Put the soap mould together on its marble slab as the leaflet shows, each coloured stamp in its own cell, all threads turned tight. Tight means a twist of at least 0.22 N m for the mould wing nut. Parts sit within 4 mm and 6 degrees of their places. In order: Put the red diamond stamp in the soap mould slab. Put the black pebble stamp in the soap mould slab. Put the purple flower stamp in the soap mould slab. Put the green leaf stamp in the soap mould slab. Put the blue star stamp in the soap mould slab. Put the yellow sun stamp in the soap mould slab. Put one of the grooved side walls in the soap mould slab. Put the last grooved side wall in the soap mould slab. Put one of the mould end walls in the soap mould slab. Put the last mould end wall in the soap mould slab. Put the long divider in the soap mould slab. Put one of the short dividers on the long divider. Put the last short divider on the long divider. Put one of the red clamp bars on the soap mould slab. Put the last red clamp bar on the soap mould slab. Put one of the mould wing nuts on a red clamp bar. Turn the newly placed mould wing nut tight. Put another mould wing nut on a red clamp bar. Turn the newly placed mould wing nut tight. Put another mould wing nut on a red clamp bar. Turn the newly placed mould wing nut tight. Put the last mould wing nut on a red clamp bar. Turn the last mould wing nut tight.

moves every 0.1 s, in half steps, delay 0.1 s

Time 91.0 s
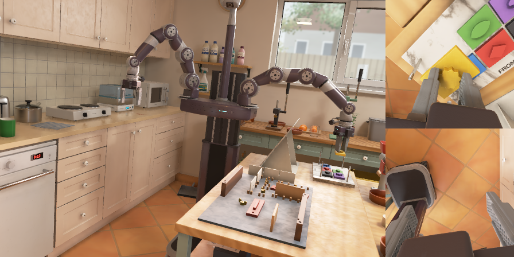C511 R419565723499600500407500537094e462459743 L713597684500600498404499471029e656502701

hold
hold
hold
hold
hold
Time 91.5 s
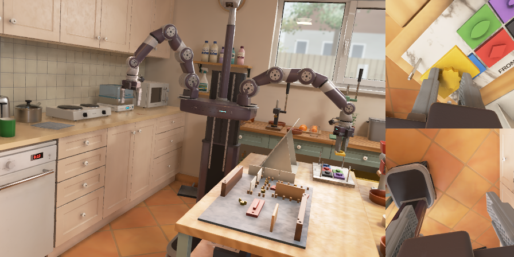C511 R418565721500600501407500537094e462459743 L712597682500600499404500471029e656502702

hold
hold
hold
hold
L497506501
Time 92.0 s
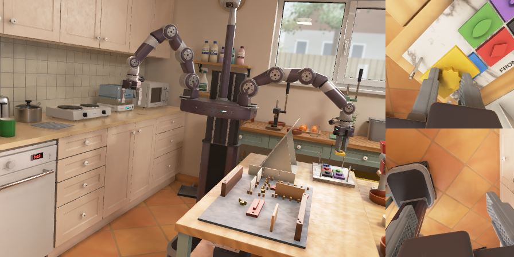C511 R418565722500600501407500537094e462459743 L712597683500600499404500471029e656502702

L496520503
L496536500
L496548500
L496556500
L496554500
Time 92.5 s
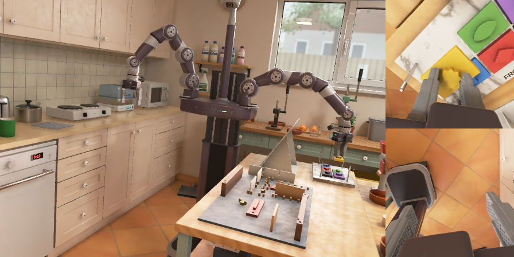C511 R419565722500600501407500537094e462459743 L712608683499600499404499471029e658509701

L496540498
L496522498
L497510501
hold
hold
